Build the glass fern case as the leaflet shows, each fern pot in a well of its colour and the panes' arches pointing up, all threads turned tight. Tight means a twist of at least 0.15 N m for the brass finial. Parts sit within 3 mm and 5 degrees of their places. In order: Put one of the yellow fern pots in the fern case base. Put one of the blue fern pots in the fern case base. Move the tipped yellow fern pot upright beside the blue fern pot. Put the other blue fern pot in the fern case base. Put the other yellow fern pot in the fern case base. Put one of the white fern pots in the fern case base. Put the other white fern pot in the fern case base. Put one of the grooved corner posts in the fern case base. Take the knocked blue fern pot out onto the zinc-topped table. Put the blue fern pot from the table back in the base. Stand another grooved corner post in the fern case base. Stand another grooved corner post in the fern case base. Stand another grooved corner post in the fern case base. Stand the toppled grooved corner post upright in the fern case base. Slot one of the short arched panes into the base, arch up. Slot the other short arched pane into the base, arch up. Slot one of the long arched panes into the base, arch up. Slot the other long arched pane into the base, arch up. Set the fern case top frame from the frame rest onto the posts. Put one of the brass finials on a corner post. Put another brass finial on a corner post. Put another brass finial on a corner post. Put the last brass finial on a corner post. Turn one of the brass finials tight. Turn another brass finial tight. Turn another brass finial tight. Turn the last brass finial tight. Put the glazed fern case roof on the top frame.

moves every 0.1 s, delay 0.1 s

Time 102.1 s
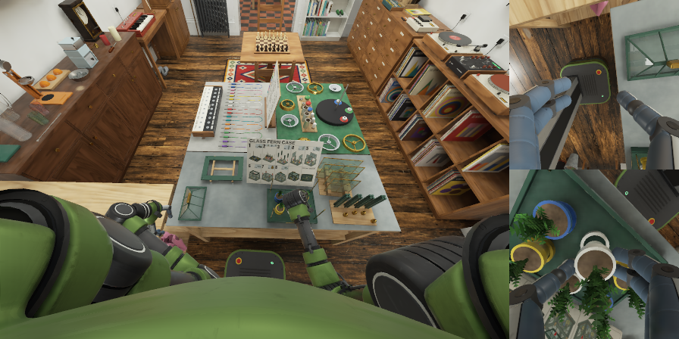C559 R551721323500600500428500431040t500471645i512529647m488528646e557655228 L398693294505599486531512594055t500537645i512464646m488465646e459654237

R500499499
R500500499
R500506499
R500513500
R500518500499500500500
R500518499
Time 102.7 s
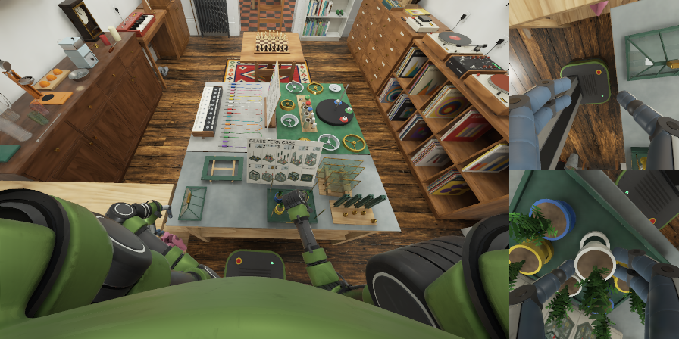C559 R550722323500600500428500431040t500471645i512529647m488528646e557655228 L398693294505599486531512594055t500537645i512464646m488465646e459654237

R500516499
R500513499
R500509499
hold
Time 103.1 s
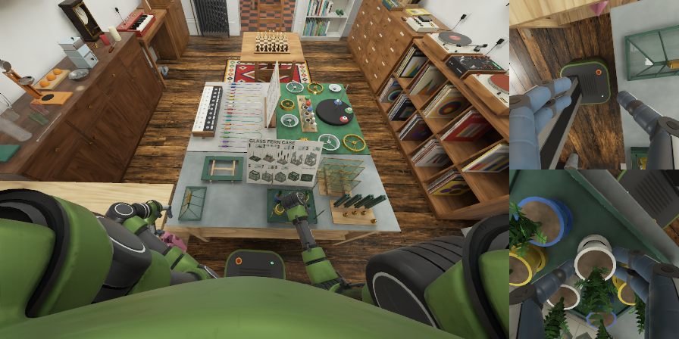C559 R550729323500600499427499431040t500471645i512529647m488528646e556655229 L398693294505599486531512594055t500537645i512464646m488465646e459654237

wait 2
Rt500508499i500492499m500493499
R500498500t500503500i500497500m500498500
R500499500t500499500i500501500m500501500
Rt500498500i500502500m500502500
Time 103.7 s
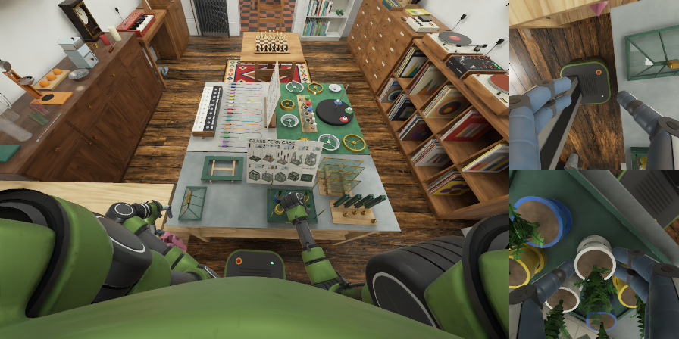C559 R550729323500600499428499431042t500470645i512530647m488529647e556655230 L398693294505599486531512594055t500537645i512464646m488465646e459654237

Rt500497500i500503500m500503500
R500497499t500496500i500504500m500504500
R500490499t500495500i500505500m500505500
R500480499
R500467499t500497500m500503500
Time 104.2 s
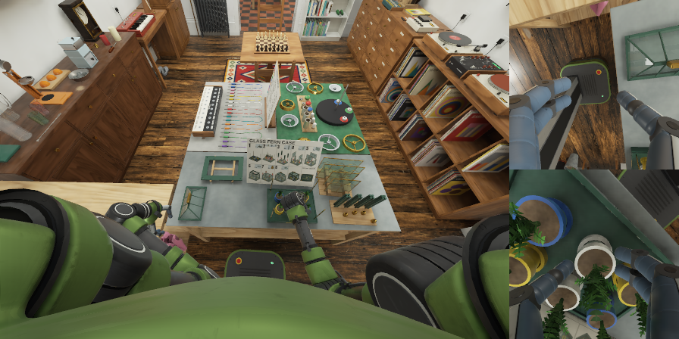C559 R550729324500600499427499431049t500467645i512533647m488532647e556655230 L398693294505599486531512594055t500537645i512464646m488465646e459654237

R502455499500501501500
R511446499499505501500
R523443500498510500500
R539450501497518500500
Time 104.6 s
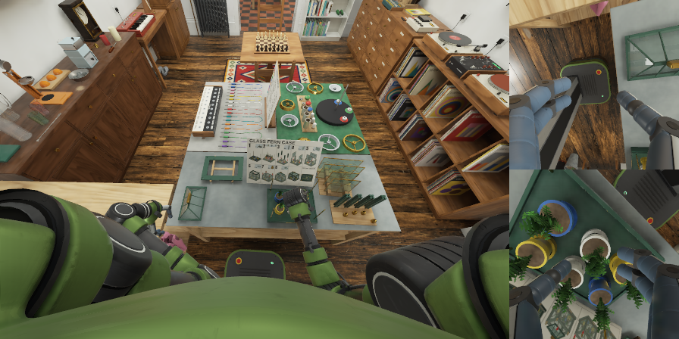C559 R551715324499600499427499432055t500463645i512536647m488535647e557655228 L398693294505599486531512594055t500537645i512464646m488465646e459654237

R552459503496524500500
R562469503495529500500
R568475504495531499500
R570480504495533499500
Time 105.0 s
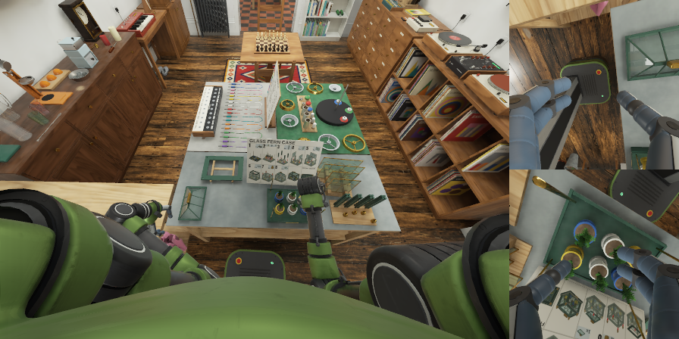C559 R566700324498600496413496451055t500463645i512536647m488535647e554655233 L398693294506599486531512594055t500537645i512464646m488465646e459654237

R572484504495533499500
R572486504495533499500
R573488503495533499500
R573489503495533499500
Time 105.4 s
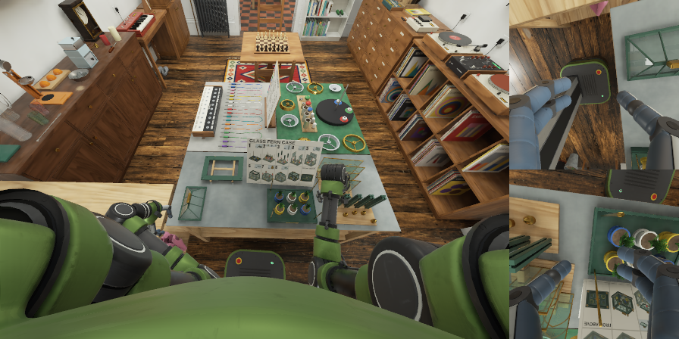C559 R589694326495599491401494487055t500463645i512536647m488535647e554656246 L398693294506599486531512594055t500537645i512464646m488465646e459654237

R573490503495534499500
R573492503495534499500
R573493503495534499500
R573495503494533499500
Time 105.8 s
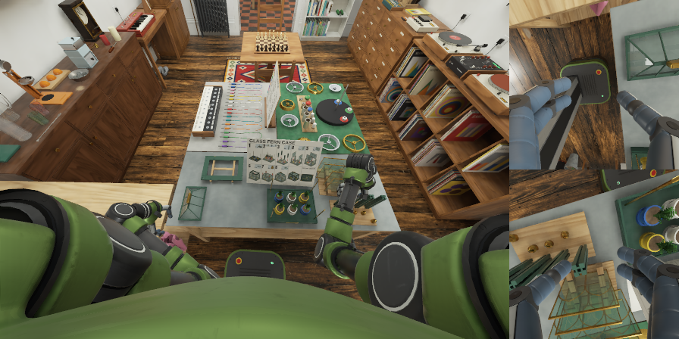C559 R612691327491599488403494525055t500463645i512536647m488535647e563653262 L398693294506599486531512594055t500537645i512464646m488465646e459654237

R572496503495533499500
R569499503495531499500
R562503502496529499500
R545510501497521499500
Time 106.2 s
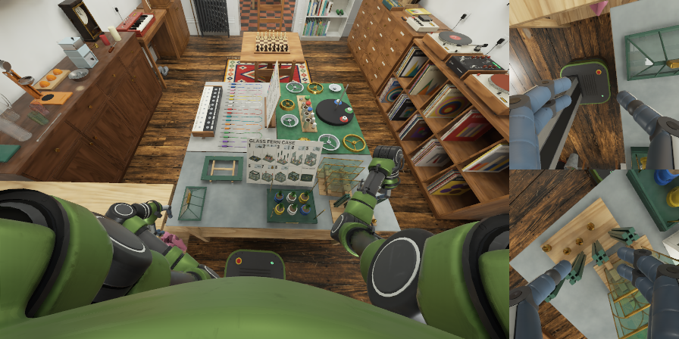C559 R636690328486598486420497560055t500463645i512536647m488535647e579645277 L398693294505599486531512594055t500537645i512464646m488465646e459654237

R526516500498513499500
R510514499
hold
hold
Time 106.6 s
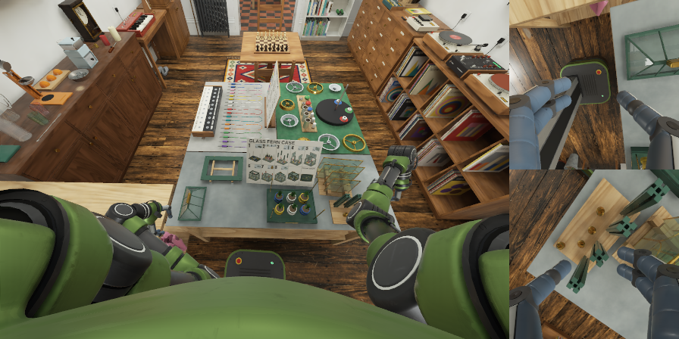C559 R648695329484598486433500574055t500463645i512536647m488535647e589638284 L398692293505599486531512594055t500537645i512464646m488465646e458654237

hold
hold
hold
hold
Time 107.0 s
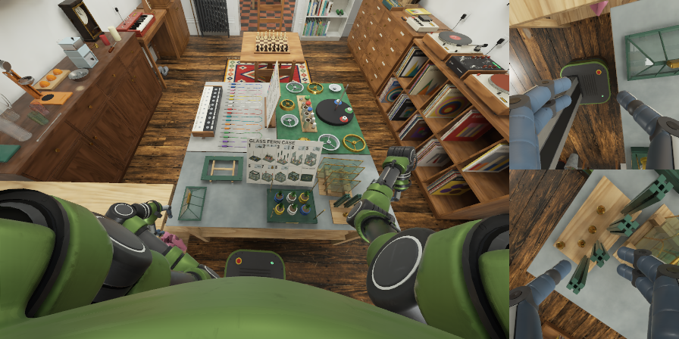C559 R648695329484598486433500574055t500463645i512536647m488535647e589638284 L398693293505599486531512594055t500537645i512464646m488465646e459654237

hold
R498499499
hold
hold
hold
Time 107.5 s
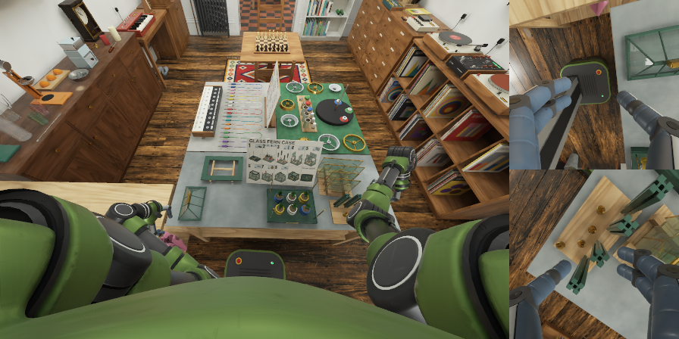C559 R648695329484598486433500574055t500463645i512536647m488535647e589638284 L398693293505599486531512594055t500537645i512464646m488465646e458654237

hold
R499501500t500508500i500494499m500495500
R499504500t500510500
R498506500t500505500m500495500
R498507500t500505500i500495500m500495500
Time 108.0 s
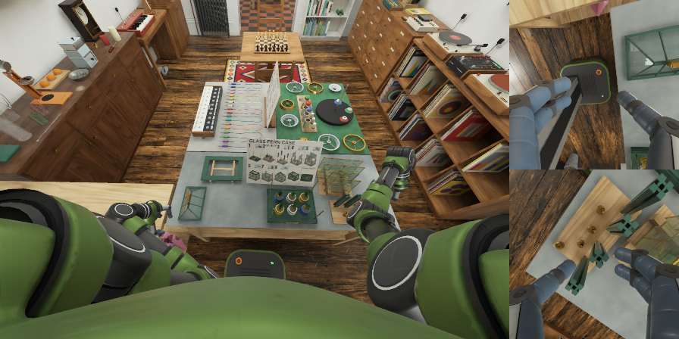C559 R648696329484598486433500574044t500470645i512531646m488532647e589638284 L398693293505599486531512594055t500537645i512464646m488465646e458654237

R498507501i500496500m500495500
R498507501i500496500m500495500
R499511500t500502500i500499500m500498500
R499516499t500506499i500496500m500496499
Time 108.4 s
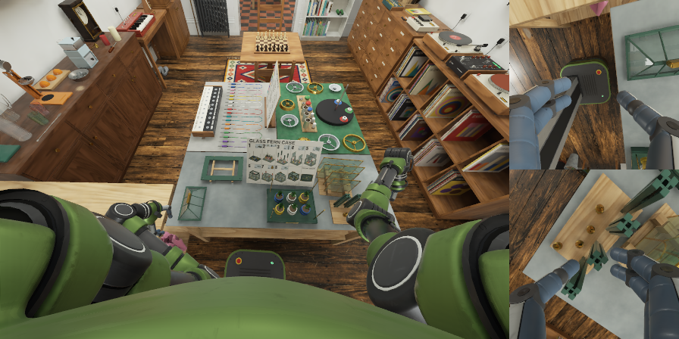C559 R648699330484598486433500574037t500473645i512528646m488527647e589638285 L398693293505599486531512594055t500537645i512464646m488465646e458654237

R499519499t500499500i500498500m500499500
R499518499t500499500
R499512499
hold
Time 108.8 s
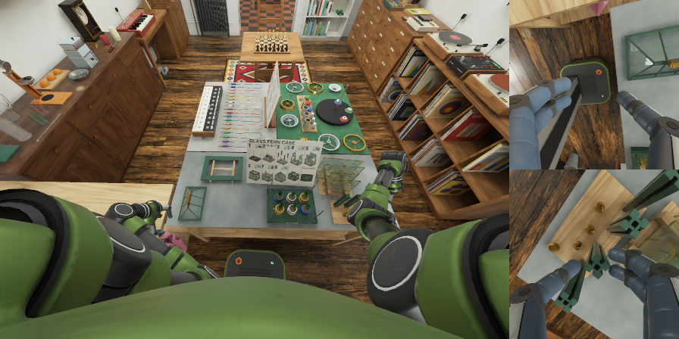C559 R647705330484598486433500574034t500474645i512525646m488525646e589637285 L398693293505599486531512594055t500537645i512464646m488465646e458654237

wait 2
Rt500503500i500497500m500496500
Rt500511500i500489500m500488500
Ri500489500m500488500
Ri500493500m500493500
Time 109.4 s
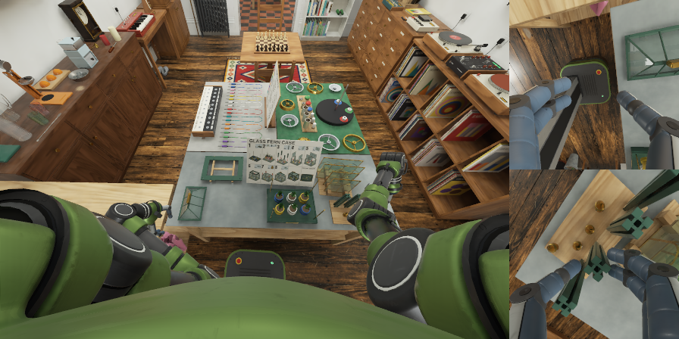C559 R648706330484598486433500574031t500475645i512524646m488524647e590637285 L398693293505599486531512594055t500537645i512464646m488465646e458654237

Rt500502499i500499499m500498499
Rt500508496i500495497m500494497
Rt500513493i500491495m500490495
Rt500513494i500491496
Rt500513495i500489497m500489496
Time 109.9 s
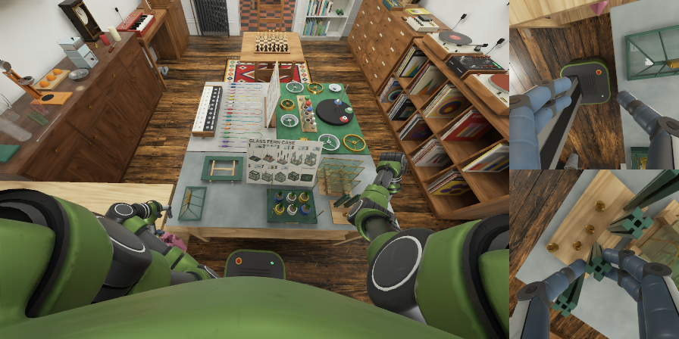C559 R648706330484598486433500574018t500483644i512518646m488517646e590637285 L398693293505599486531512594055t500537645i512464646m488465646e458654237

hold
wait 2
R499490499
R499481498500499500500
R496468494500497500500
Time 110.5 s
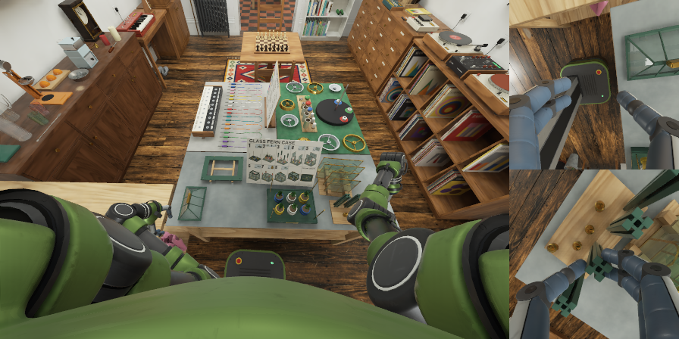C559 R647706330484598486433500574017t500483644i512517646m488517646e589637285 L398693293505599486531512594055t500537645i512464646m488465646e458654237

R490459488501493500500
R480453479501486500500
R470451471501479500500
R462451467500474501500
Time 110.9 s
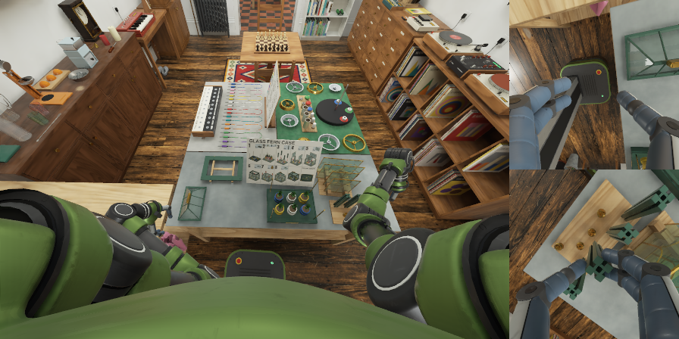C559 R645694327485598486428499569017t500483644i512517646m488517646e585641280 L398692293505599486531512594055t500537645i512464646m488465646e458654236

R457452467500471501500
R455452470500469501500
R453453473501468501500
R451454477501468501500
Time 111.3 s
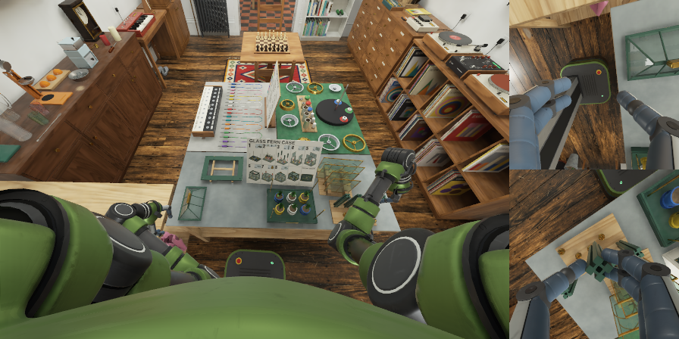C559 R634680318489598483412498548017t500483644i512517646m488517646e573650268 L398693294505599486531512594055t500537645i512464646m488465646e459654237

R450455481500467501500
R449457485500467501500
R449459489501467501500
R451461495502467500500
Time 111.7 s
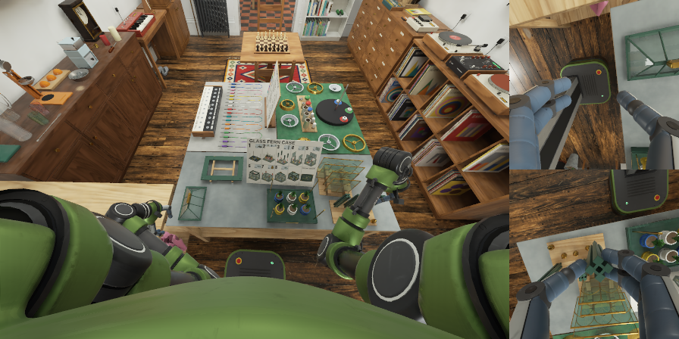C559 R617663310497598482400498508017t500483644i512517646m488517646e563654259 L398693294505599486531512594055t500537645i512464646m488465646e459654237

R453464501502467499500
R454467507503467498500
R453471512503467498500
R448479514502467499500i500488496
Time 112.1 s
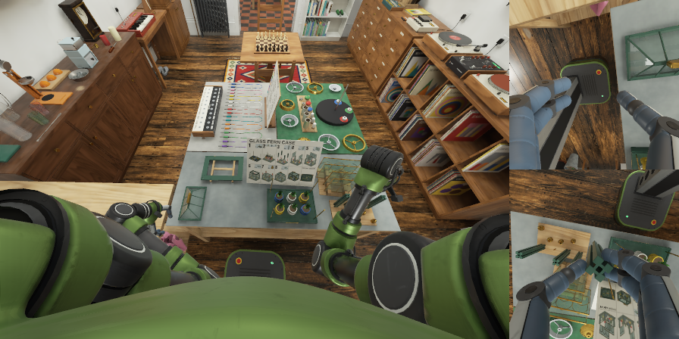C559 R603652309504599483403499475017t500483644i512517646m488517646e558655255 L398693294505599486531512594055t500537645i512464646m488465646e459654237

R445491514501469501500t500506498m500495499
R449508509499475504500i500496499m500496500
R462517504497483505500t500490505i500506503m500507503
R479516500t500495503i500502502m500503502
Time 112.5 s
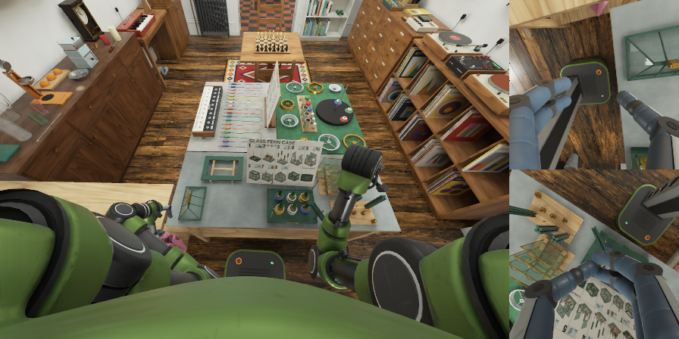C559 R584647314510599488421501439000t500496640i512506643m488506643e555655252 L398693294505599486531512594055t500537645i512464646m488465646e459654237

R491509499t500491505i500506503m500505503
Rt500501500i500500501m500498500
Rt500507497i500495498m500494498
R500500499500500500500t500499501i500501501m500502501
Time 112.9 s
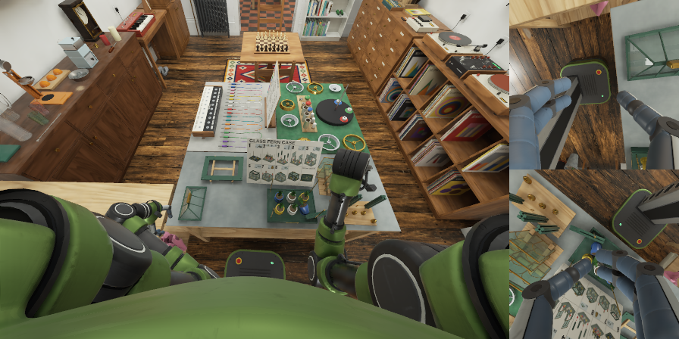C559 R579651315508599486426497433005t500488644i512510645m488510646e554656249 L398693294505599486531512594055t500537645i512464646m488465646e459654237

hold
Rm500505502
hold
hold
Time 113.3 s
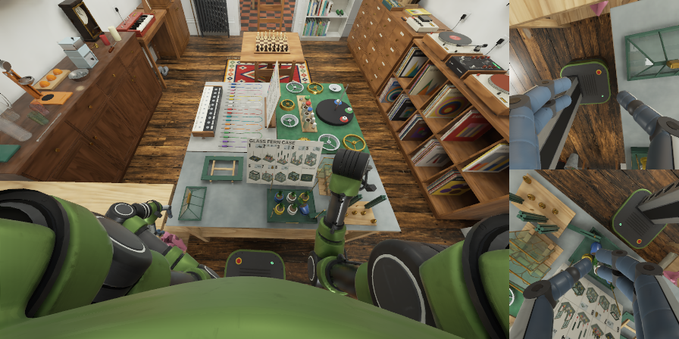C559 R579651315508599486426497433005t500489645i512510646m488511646e554656249 L398693294505599486531512594055t500537645i512464646m488465646e459654237

hold
R498508501500500502500t500494500i500507500m500506500
R496519503500500505500t500485500i500515500m500515500
R494534505500500508500t500479500i500520500m500521500
R492545507500500510500t500483500i500517500
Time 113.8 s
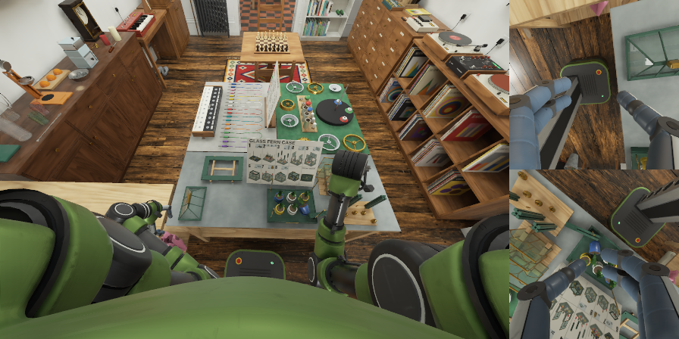C559 R578653315506599486426495433018t500482645i512517647m488516646e554656248 L398693294505599486531512594055t500537645i512464646m488465646e459654237

R490554509500500512500i500511500m500511500
R489560511500499514500
R488562512500499514500
R488563511500500514500
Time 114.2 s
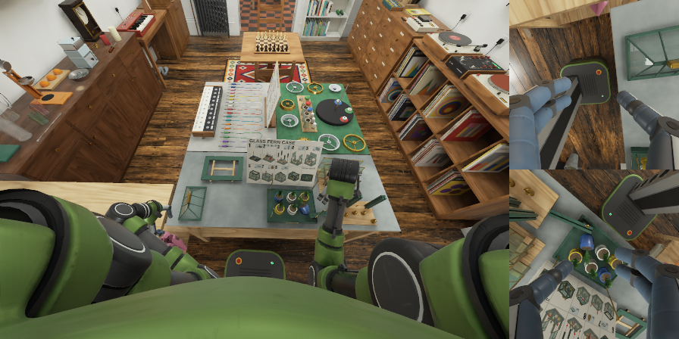C559 R574672319492599485428484433051t500465645i512533647m488533647e553656242 L398693294505599486531512594055t500537645i512464646m488465646e459654237

R488564511500500514500
R489564510500500514500
R490560510500500512500
R491554508500500510500
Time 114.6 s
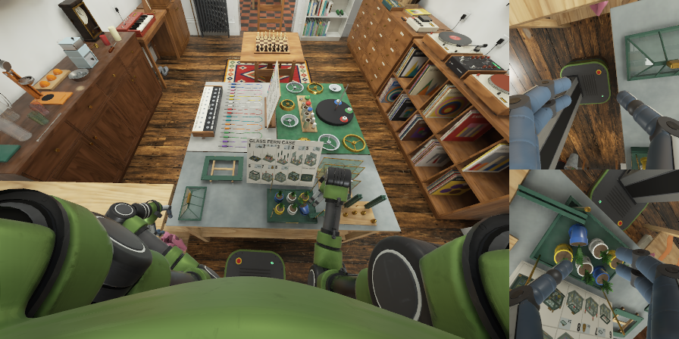C559 R570694323476596484432471433052t500465645i512534647m488534647e553656239 L398693294505599486531512594055t500537645i512464646m488465646e459654237

R494544505501500507500
R497534502
R499521500
hold
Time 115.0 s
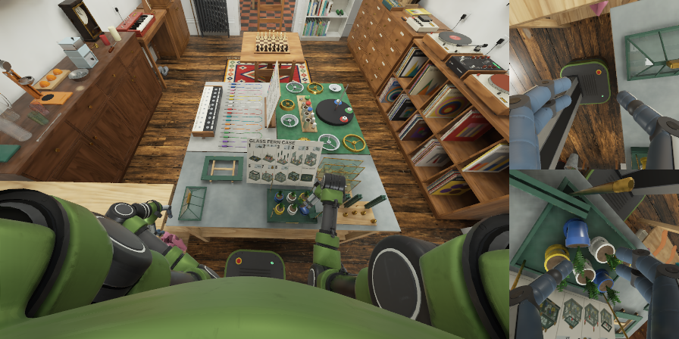C559 R568708325468593483434466433052t500465645i512534647m488534647e552656239 L398693294505599486531512594055t500537645i512464646m488465646e459654237

hold
hold
hold
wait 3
R501499499
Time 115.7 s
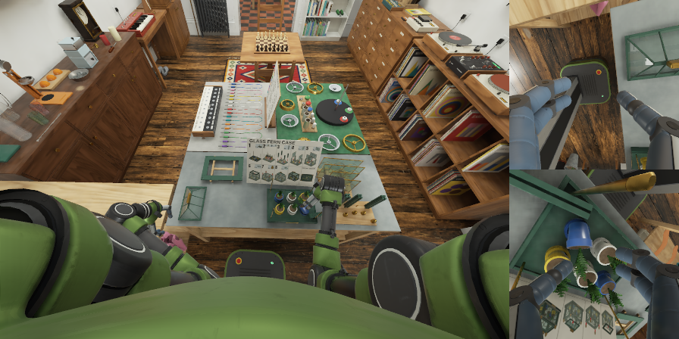C559 R568710325469594484434466433052t500465645i512534647m488534647e552656238 L398693294505599486531512594055t500537645i512464646m488465646e459654237

hold
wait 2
R500508499499500499500
R500517499498501499500
R500529499
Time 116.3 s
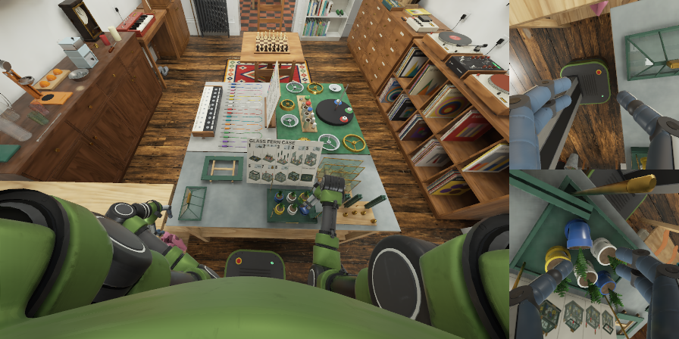C559 R568710325469594484434466433052t500465645i512534647m488534647e552656239 L398693294505599486531512594055t500537645i512464646m488465646e459654237

R500536499
R500539499
R500538498
R500531499
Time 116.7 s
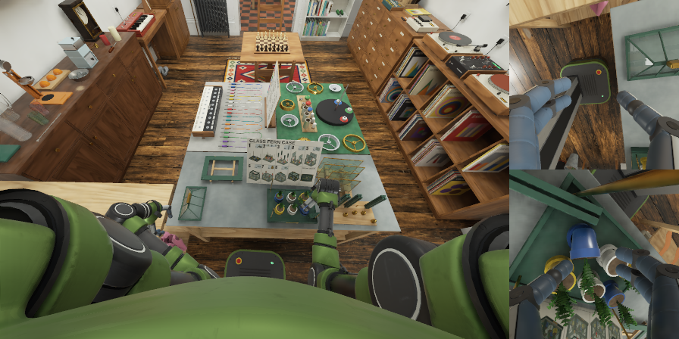C559 R568721325469593482433465434052t500465645i512534647m488534647e553656240 L398693294505599486531512594055t500537645i512464646m488465646e459654237

R500524499
R500514499
hold
hold
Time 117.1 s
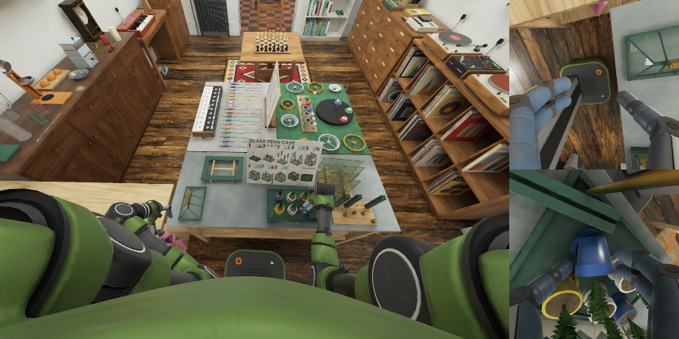C559 R568730325469593482433465434052t500465645i512534647m488534647e553656241 L398693294505599486531512594055t500537645i512464646m488465646e459654237

hold
hold
Rt500508500i500492500m500492500
Rt500502500i500499500m500499500
Rt500505499i500496499m500496499
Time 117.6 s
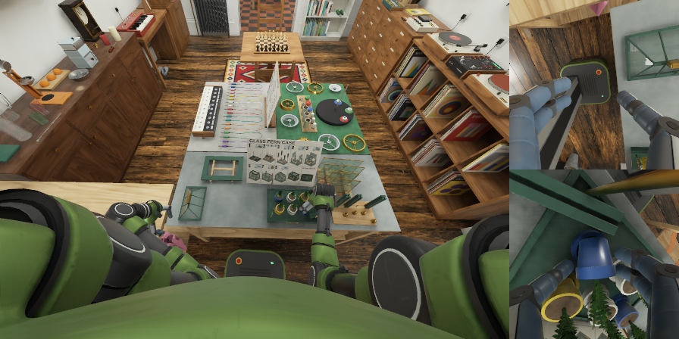C559 R568731325469594483433466434050t500466645i512533647m488533647e553656241 L398693294505599486531512594055t500537645i512464646m488465646e459654237

Rt500505500i500495500m500500499
Rt500505500i500495500
Rt500499500i500496500
Rt500501500i500499500m500498500
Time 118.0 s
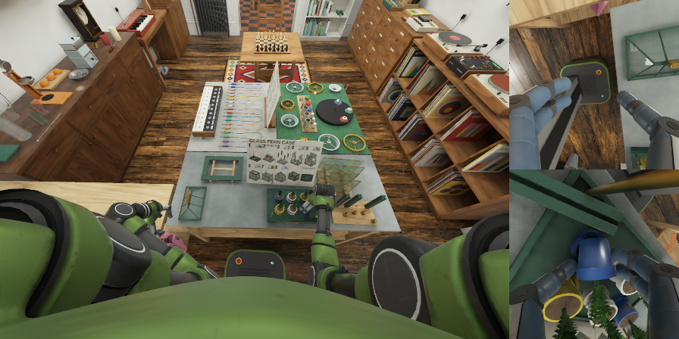C559 R568731325469594483433466434042t500471645i512528647m488532646e553656241 L398693294505599486531512594055t500537645i512464646m488465646e459654237

Rt500506499i500496499m500495500
Rt500511497i500494498m500492499
Rt500512497i500492498m500492499
Ri500492498m500491498
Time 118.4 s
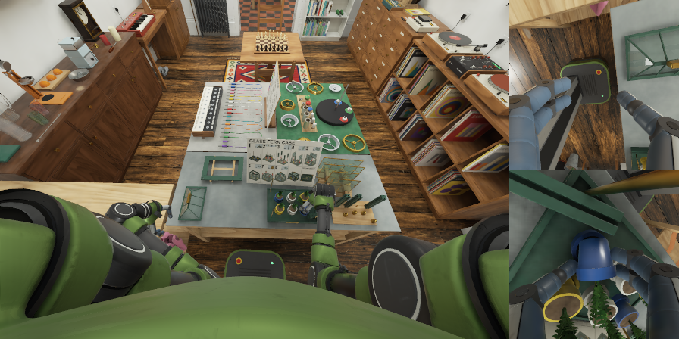C559 R568731325469594483433466434040t500472645i512527646m488531646e553656241 L398693294505599486531512594055t500537645i512464646m488465646e459654237

Ri500492498
Rm500490498
hold
hold
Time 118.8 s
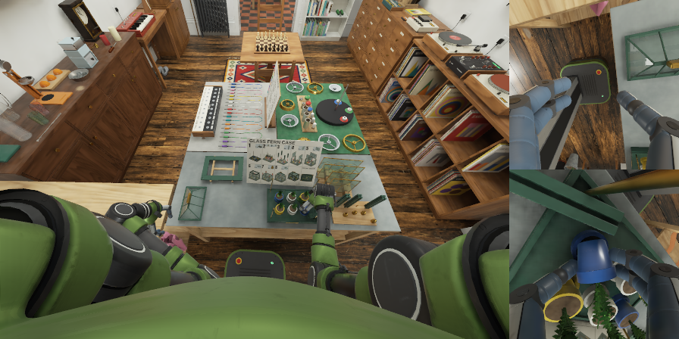C559 R568731325469594483433466434038t500474645i512525646m488531646e553656241 L398693294505599486531512594055t500537645i512464646m488465646e459654237

R500490499
R500480499
R500464499
R499452498
R495440496501501500500
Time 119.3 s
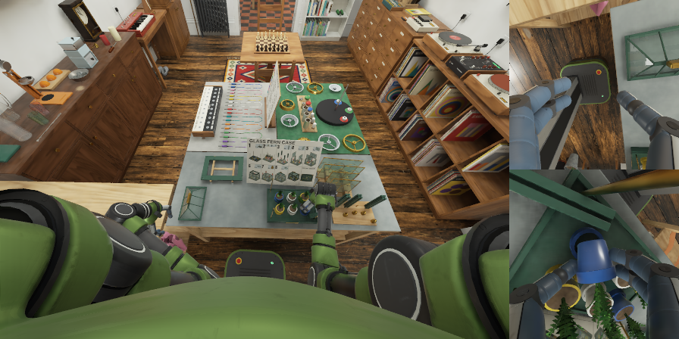C559 R568726325469594483433466434037t500473645i512525646m488531646e553656240 L398693294505599486531512594055t500537645i512464646m488465646e459654237

R491434492502502501500
R483432487505503502500
R475435483508504504500
R466440478512506505500
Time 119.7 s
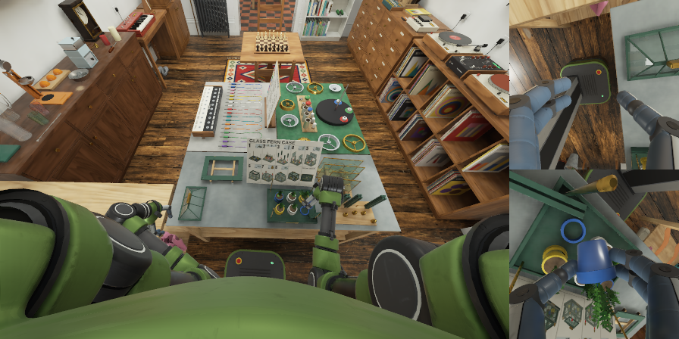C559 R566705323469594486432468434037t500473645i512525646m488531646e552656236 L398693294505599486531512594055t500537645i512464646m488465646e459654237

R459445476515508506500
R452452475517510507500
R446458477520511508500
R443463486522511509500
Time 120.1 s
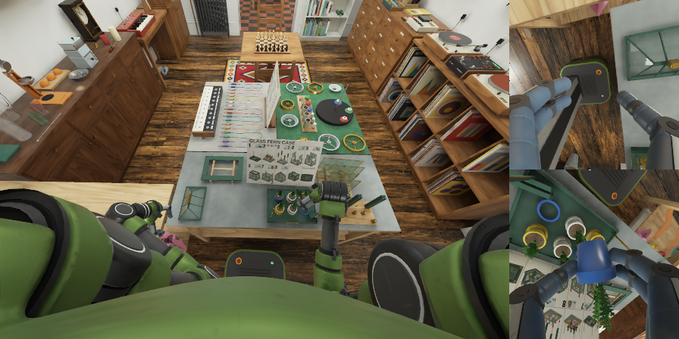C559 R553686317463593504428474436037t500473645i512525646m488531646e551653221 L398693294505599486531512594055t500537645i512464646m488465646e459654237

R442466497524510509500
R442468510524509510500
R441471516524509511500
R437480514522509512500
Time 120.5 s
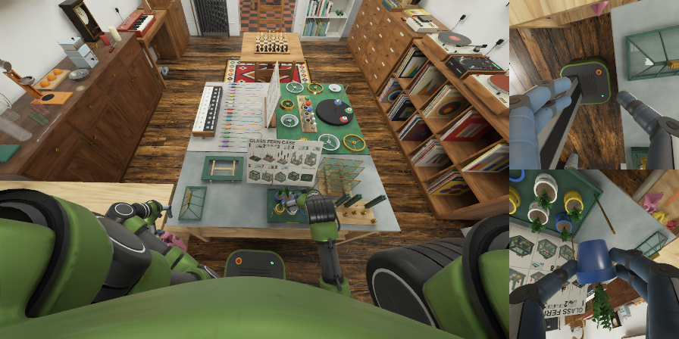C559 R534674315458585532422484439037t500473645i512525646m488531646e561648206 L398693294505599486531512594055t500537645i512464646m488465646e459654238

R435491506520510513500
R440513495518511510500
R449533488516511508500
R461549489515511505500
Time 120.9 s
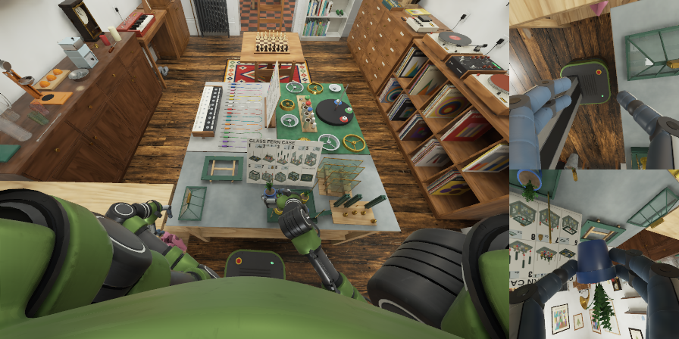C559 R515670319453571553418487444037t500473645i512525646m488531646e577648213 L398693294505599486531512594055t500537645i512464646m488465646e459654237

R470558496513509503500
R475561508512508503500
R475562518511507503500
R478563523509505503500
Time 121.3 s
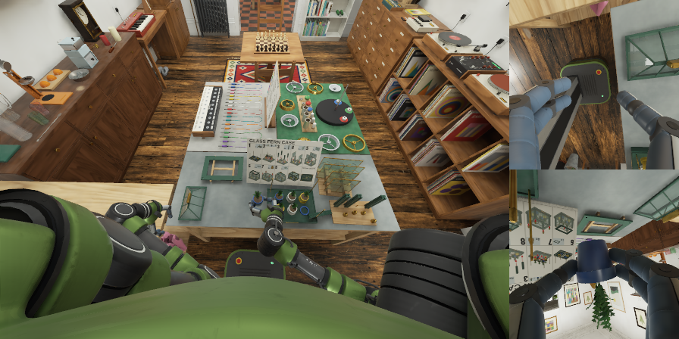C559 R501688318458557571412492454037t500473645i512525646m488531646e582650225 L398693294505599486531512594055t500537645i512464646m488465646e459654237

R482564524507504503500
R489564522505502502500
R494560519503502501500
R498550515
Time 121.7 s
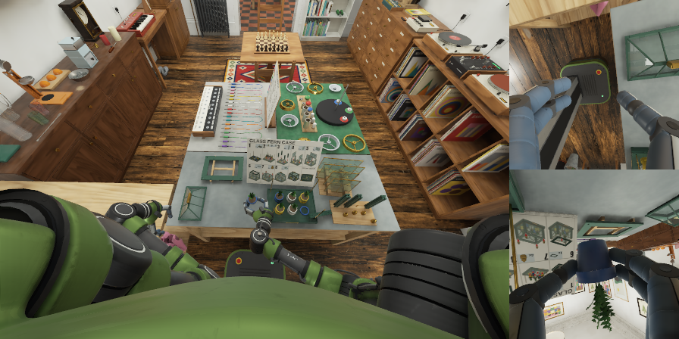C559 R495709326460548578409494458037t500473645i512525646m488531646e571654232 L398693294505599486531512594055t500537645i512464646m488465646e459654237

R500538511
R501522506
hold
hold
